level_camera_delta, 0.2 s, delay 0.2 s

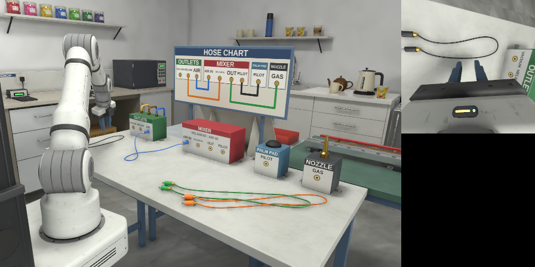R -452 357 1386, -8 93 35, 46 -28 84, 30. Base. Camera 450, 1 27 96, 100 -2 0

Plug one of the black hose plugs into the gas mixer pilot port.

R460503485483449491500 B500500500
